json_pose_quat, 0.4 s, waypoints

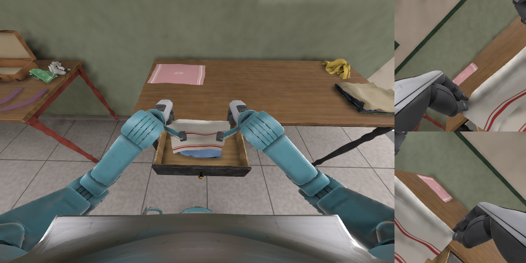R 456 -130 1006, 32 0 -95, 95 -1 32, 0, tips 15 40 123, 21 49 125, 6 42 121. L 459 104 1006, 32 0 -95, -95 1 -32, 0, tips 13 -37 125, 22 -48 125, 5 -48 125. Base. Head 0 55. Camera 124 0 1399, 57 0 -82, 0 -100 0
{"right": {"position": [0.456, -0.130, 1.006], "rotation": [0.114, 0.703, 0.692, 0.112], "gripper": 0.000, "thumb": [0.015, 0.040, 0.123], "index": [0.021, 0.049, 0.125], "middle": [0.006, 0.042, 0.121]}, "left": {"position": [0.459, 0.104, 1.006], "rotation": [0.113, -0.693, 0.703, -0.114], "gripper": 0.000, "thumb": [0.013, -0.037, 0.125], "index": [0.022, -0.048, 0.125], "middle": [0.005, -0.048, 0.125]}, "base": [0.000, 0.000, 0.000], "head": [-0.001, 0.960]}

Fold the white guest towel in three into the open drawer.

{"right": {"position": [0.431, -0.131, 0.960], "rotation": [0.107, 0.705, 0.693, 0.105], "thumb": [0.020, 0.075, 0.104], "index": [0.018, 0.023, 0.111], "middle": [0.005, 0.037, 0.118]}, "left": {"position": [0.435, 0.104, 0.960], "rotation": [0.104, -0.694, 0.704, -0.106], "thumb": [0.021, -0.076, 0.104], "index": [0.017, -0.023, 0.110], "middle": [0.005, -0.036, 0.118]}}
